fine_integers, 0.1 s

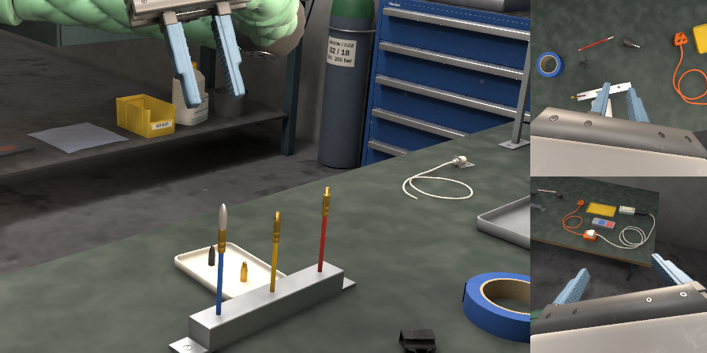R 869 -26 1157, 38 68 -63, 92 -32 22, 110. L 614 777 1051, 36 33 -87, 42 -89 -17, 30. Camera 1296 868 1220, -94 -5 -34, -8 99 6
86933,-2646,115685,-20161,-16056,-11379,11000,61384,77709,105148,-27526,-5516,-6287,2981

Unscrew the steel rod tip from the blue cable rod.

86934,-2655,115685,-20146,-16051,-11395,11000,62121,78796,101117,-29066,-5662,-3677,2981
